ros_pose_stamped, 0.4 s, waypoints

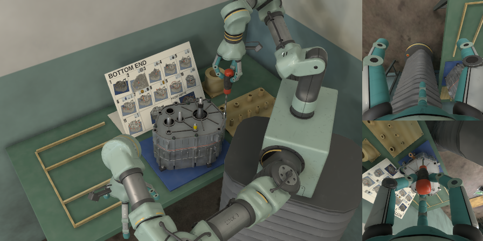R 291 -208 390, 1 0 -100, 15 99 0, 28, tips 0 -21 147, 20 11 147, -19 11 146. L 409 369 312, 0 0 -100, 98 -19 0, 142, tips 0 82 146, 71 -41 147, -71 -41 147. Base. Camera 53 927 1295, 24 -67 -70, -94 -35 0
right_pose: {position: {x: 0.2905, y: -0.2077, z: 0.3900}, orientation: {x: 0.077, y: 0.997, z: 0.000, w: 0.003}}
right_gripper: {position: 0.0283}
right_thumb: {thumb_x: 0.0000, thumb_y: -0.0213, thumb_z: 0.1469}
right_index: {index_x: 0.0195, index_y: 0.0114, index_z: 0.1465}
right_middle: {middle_x: -0.0195, middle_y: 0.0114, middle_z: 0.1465}
left_pose: {position: {x: 0.4088, y: 0.3687, z: 0.3121}, orientation: {x: 0.772, y: 0.636, z: 0.000, w: 0.003}}
left_gripper: {position: 0.1421}
left_thumb: {thumb_x: 0.0000, thumb_y: 0.0817, thumb_z: 0.1464}
left_index: {index_x: 0.0706, index_y: -0.0409, index_z: 0.1468}
left_middle: {middle_x: -0.0714, middle_y: -0.0413, middle_z: 0.1468}
base: {forward: 0.0000, left: 0.0000, turn_left: 0.000}

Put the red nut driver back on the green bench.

right_pose: {position: {x: 0.2910, y: -0.2169, z: 0.4148}, orientation: {x: 0.094, y: 0.996, z: -0.001, w: 0.002}}
right_gripper: {position: 0.0061}
right_thumb: {thumb_x: 0.0000, thumb_y: -0.0166, thumb_z: 0.1449}
right_index: {index_x: 0.0138, index_y: 0.0076, index_z: 0.1443}
right_middle: {middle_x: -0.0145, middle_y: 0.0085, middle_z: 0.1441}
left_pose: {position: {x: 0.4086, y: 0.3689, z: 0.3121}, orientation: {x: 0.772, y: 0.636, z: 0.000, w: 0.003}}
left_thumb: {thumb_x: 0.0000, thumb_y: 0.0817, thumb_z: 0.1468}
left_index: {index_x: 0.0705, index_y: -0.0408, index_z: 0.1468}
left_middle: {middle_x: -0.0711, middle_y: -0.0408, middle_z: 0.1467}
base: {forward: 0.0000, left: -0.0001, turn_left: 0.000}
